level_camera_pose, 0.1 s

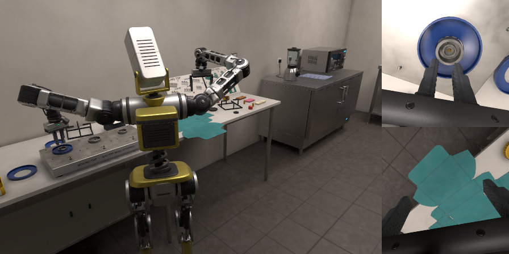R 54 382 1568, 0 100 0, -98 0 -20, 110. L -733 594 1304, 0 100 0, -62 0 -79, 22. Base. Camera 702, -1 37 93, 100 3 0
R514595642500600500402500480110 L317649576500600500438500421022 B500500500

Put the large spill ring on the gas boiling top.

L307649568500600500430500428022
